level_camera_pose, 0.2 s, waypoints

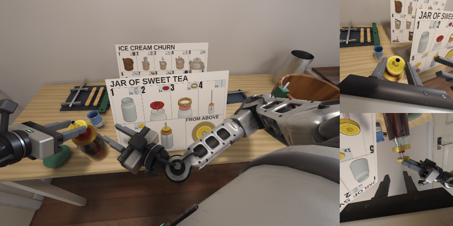R -162 343 217, -87 -1 50, -50 0 -87, 36. L -289 346 242, 29 58 76, 93 0 -36, 49. Base. Head -29 49. Camera 536, 0 76 65, 100 0 0
R460586304413499550450500413036 L428586310529558576593500464049 B500500500 E500500

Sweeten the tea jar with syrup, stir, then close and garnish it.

L428590311529558576593500464047
